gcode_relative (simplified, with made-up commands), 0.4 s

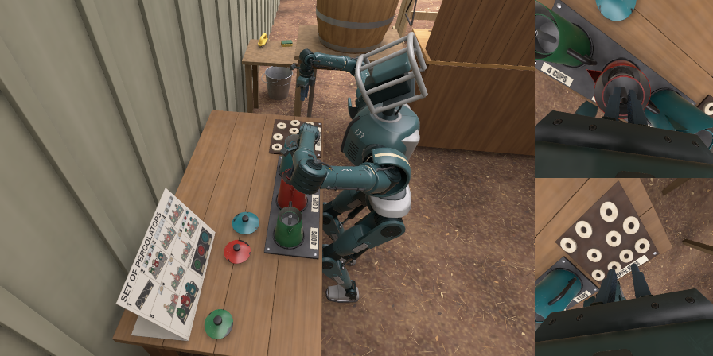R 329 -430 221, -1 0 -100, -39 -92 1, 26. L 346 89 177, 19 8 -98, 36 -93 0, 14. Base. Camera 347 1012 1103, 8 -69 -72, -99 -12 0

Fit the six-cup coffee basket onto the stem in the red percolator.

T2 G91 G1 X0.3 Y-0.1 Z-32.5 A0.0 B0.0 C0.0 S8.2
